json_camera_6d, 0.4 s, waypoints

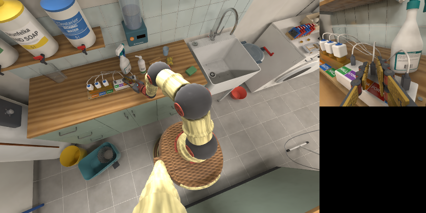R -295 -231 1046, -82 -46 34, 56 -78 29, 20. Camera 975, 0 -36 -93
{"arm": {"position": [-0.295, -0.231, 1.046], "rotation": [-0.133, -0.425, -0.895, 0.558, -0.779, 0.287], "gripper": 0.020}}

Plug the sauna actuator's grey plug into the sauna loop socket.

{"arm": {"position": [-0.257, -0.218, 1.011], "rotation": [-0.232, -0.464, -0.855, 0.532, -0.796, 0.288], "gripper": 0.060}}
